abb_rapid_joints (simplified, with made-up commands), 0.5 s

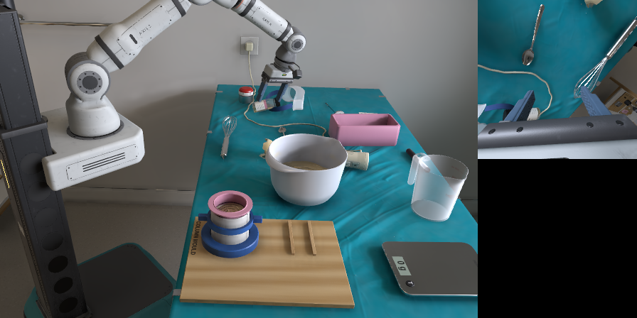R joints 17 50 75 13 70 -106, 649 -136 137, -16 26 -95, -98 10 20, 81. Torso joints 490. Base. Camera -373 -1160 701, 57 66 -49, 76 -65 2
MoveAbsJ [17.3,49.8,75.0,12.6,69.6,-106.1], v10, fine, tool0;
g_MoveTo 80.6;
Set_torso [489.6];
Set_base [0.0,0.0,0.0];

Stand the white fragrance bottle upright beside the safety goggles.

MoveAbsJ [7.3,61.9,54.3,7.9,76.1,-132.5], v300, fine, tool0;
g_MoveTo 75.6;
